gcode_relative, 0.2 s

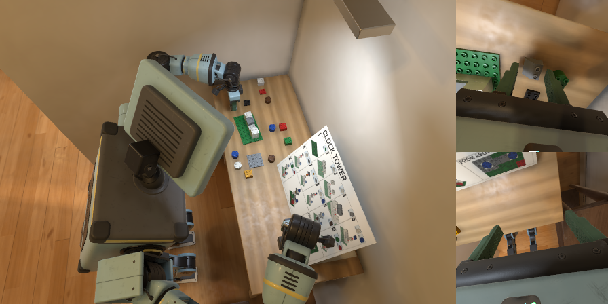R 500 -210 204, 0 0 -100, 0 -100 0, 110. L 423 517 31, 1 0 -100, -7 100 0, 46. Base. Camera 315 -363 1116, 4 49 -87, 99 -13 -3

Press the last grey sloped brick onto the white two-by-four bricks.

T2 G91 G1 X0.8 Y0.4 Z-13.7
